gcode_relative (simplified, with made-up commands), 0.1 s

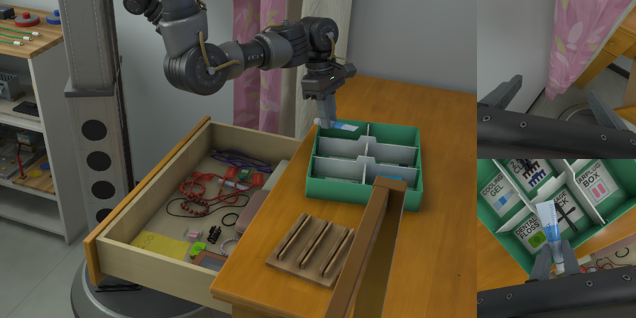R 443 -194 853, 18 -17 -97, -67 -74 0, 19. L 129 364 839, 77 -4 -64, -6 -100 -2, 110. Base. Camera 149 -1378 1526, 6 84 -54, 100 -7 0

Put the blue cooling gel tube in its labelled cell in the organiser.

T1 G91 G1 X22.0 Y1.1 Z-0.4 A1.4 B1.7 C-0.8 S17.7
